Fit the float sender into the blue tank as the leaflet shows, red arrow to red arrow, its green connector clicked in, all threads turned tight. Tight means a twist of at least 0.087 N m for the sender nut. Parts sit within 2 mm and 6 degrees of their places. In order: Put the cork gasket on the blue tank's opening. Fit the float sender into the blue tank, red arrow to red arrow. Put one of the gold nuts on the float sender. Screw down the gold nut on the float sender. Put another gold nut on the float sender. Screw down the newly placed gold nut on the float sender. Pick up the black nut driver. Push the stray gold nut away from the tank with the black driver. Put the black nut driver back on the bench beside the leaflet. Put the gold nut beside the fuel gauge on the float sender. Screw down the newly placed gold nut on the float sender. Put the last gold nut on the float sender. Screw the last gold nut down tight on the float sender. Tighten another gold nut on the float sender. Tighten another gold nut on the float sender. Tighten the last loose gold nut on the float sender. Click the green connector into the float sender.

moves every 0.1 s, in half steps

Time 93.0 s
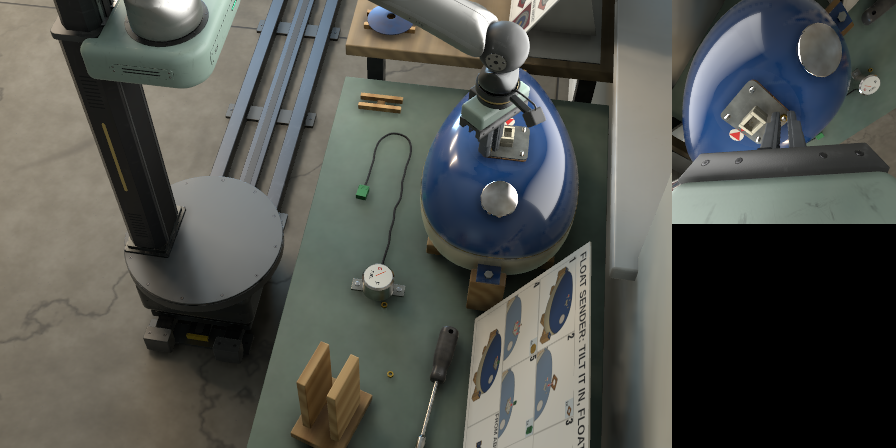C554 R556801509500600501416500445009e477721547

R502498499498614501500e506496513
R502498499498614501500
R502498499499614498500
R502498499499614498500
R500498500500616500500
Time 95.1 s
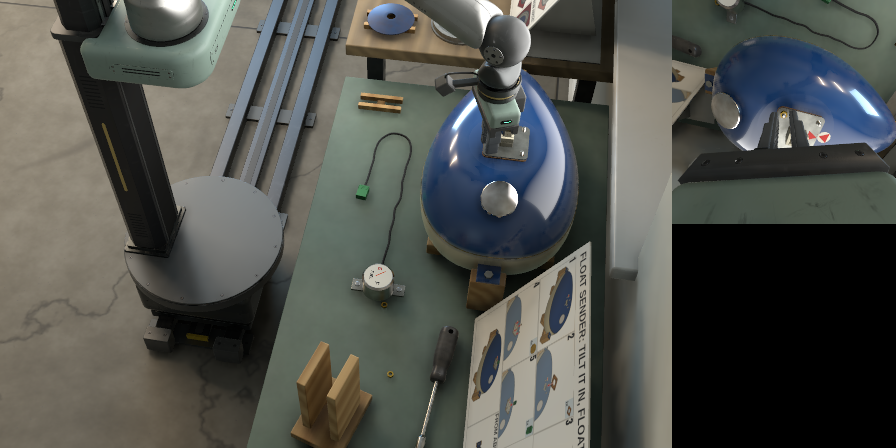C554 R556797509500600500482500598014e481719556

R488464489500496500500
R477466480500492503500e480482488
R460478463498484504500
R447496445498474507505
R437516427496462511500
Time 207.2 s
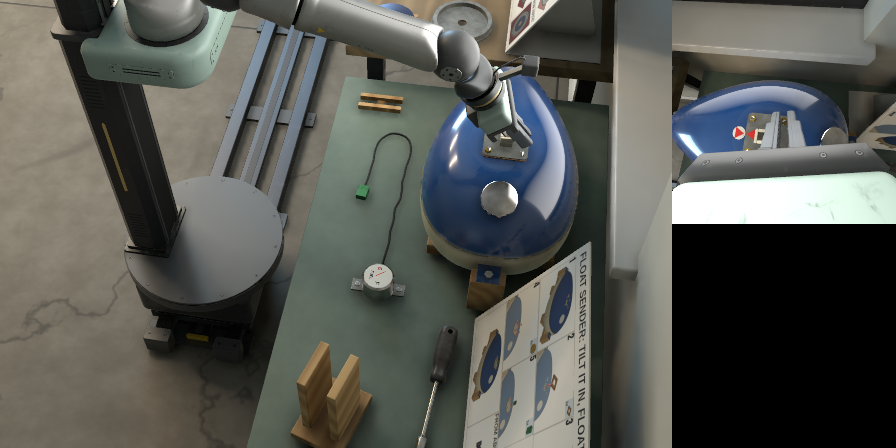C554 R570792506557582500500500400009e452720525

R503522500
R503524500
R501522502
R498518501
R500512500
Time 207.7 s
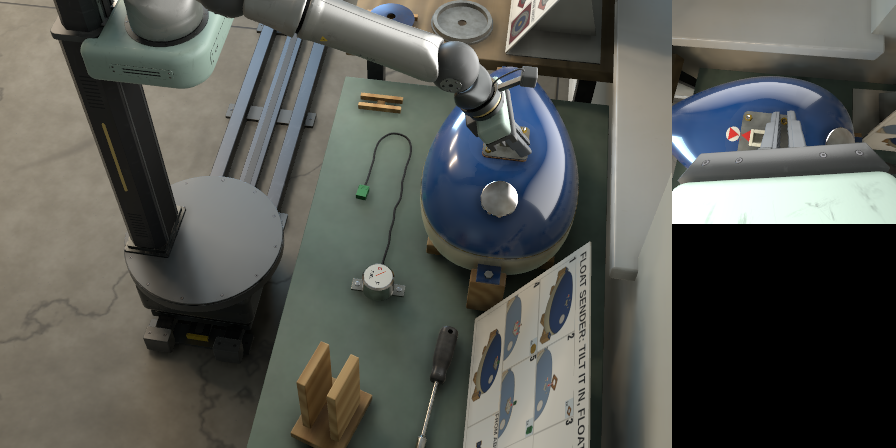C554 R571798506557582500500500400009e453722525

R500506500
R500504500
R500504500500504500500
R502504499500520500500e507480515
R502504499501538502500
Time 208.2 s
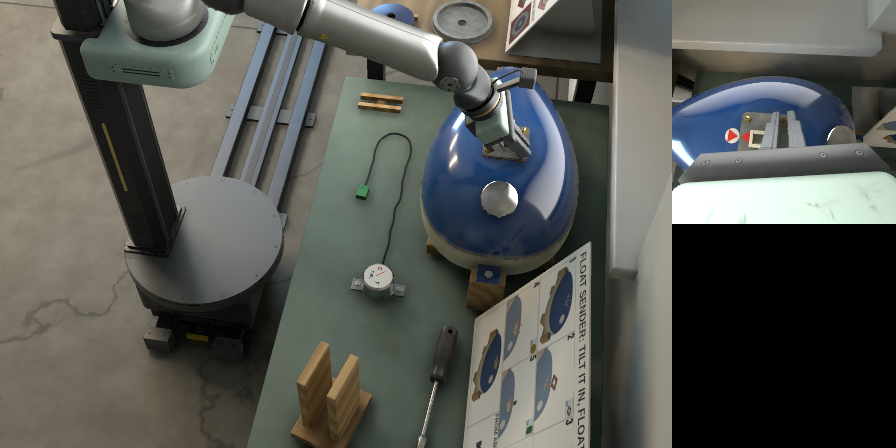C554 R571798506557582496494500400009e454720526

R500506497501560502500
R499506498498576501500
R499504498500560500500
R499502498503536500500
R499504498503540500500
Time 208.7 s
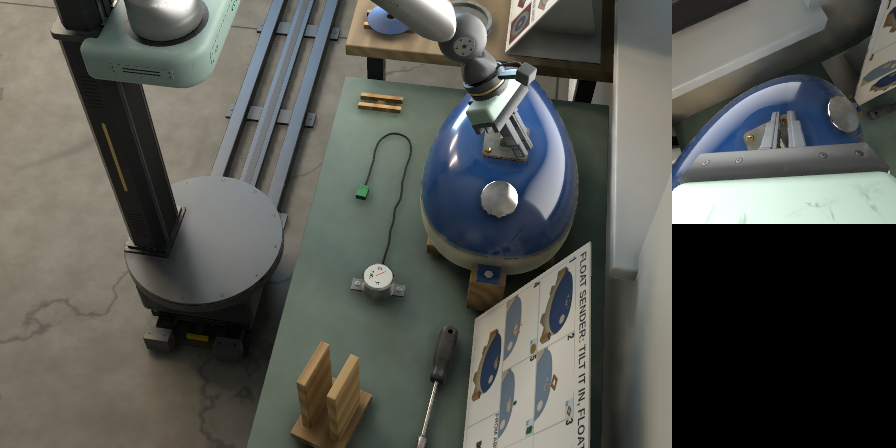C554 R571798505548582469445500417009e467706548

R499504498501554502500
R499502498500548500500
R499502498500532500500
R500502500500516500500e509508505
hold
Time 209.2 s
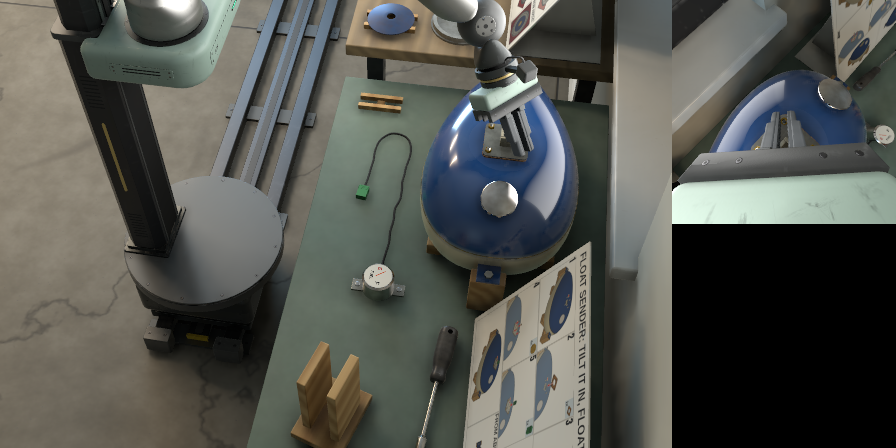C554 R570798505534582453419500441009e476707560

hold
R500502500503502500505
R500502500504502502500
R500504500509486508500
R501504502517464515500
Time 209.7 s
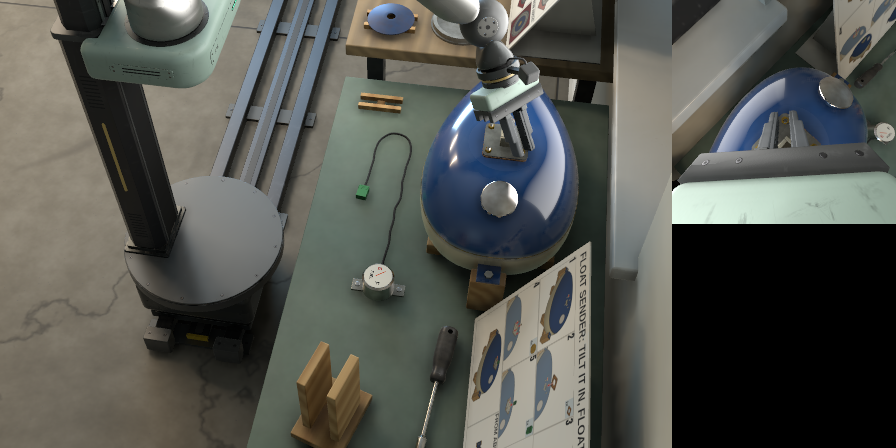C554 R570799506533584458421499438014e475708556

R500506500524450524500
R500504503526442530500
R500504503520446532500
R498502501513452533500
R500504503510456533500
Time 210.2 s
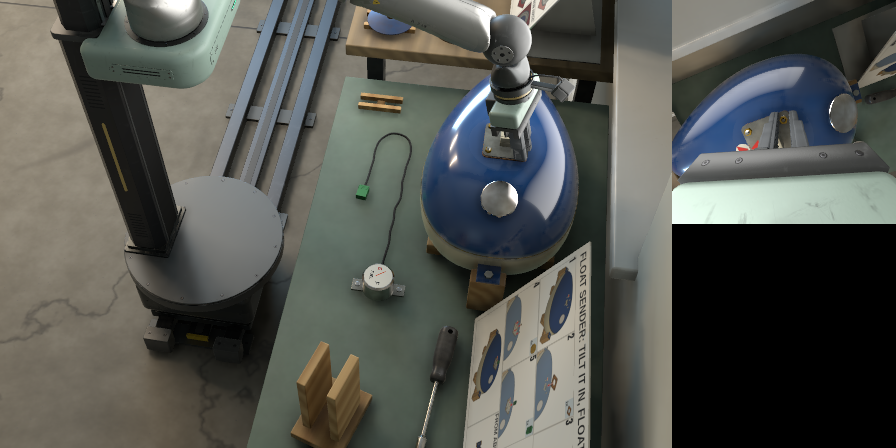C554 R570800506519598489460498409014e475725542

R497504502507456528500
R496502501501446517500
R497498500495442507500
R500498500496456501500
R500500500498476501494
